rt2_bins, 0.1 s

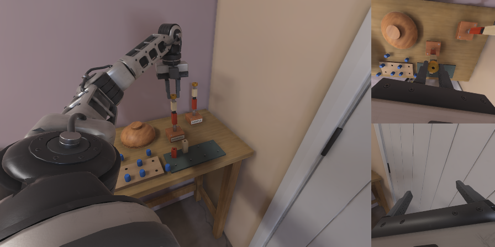R 339 -377 380, 92 35 -18, 39 -81 43, 110. L 390 588 210, 0 0 -100, 94 -33 0, 25. Base. Head 55 33. Camera 91 73 466, 48 69 -55, 82 -57 0

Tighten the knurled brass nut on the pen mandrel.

0 128 128 128 128 128 128 0 128 128 128 128 128 87 210 128 128 128 128 128
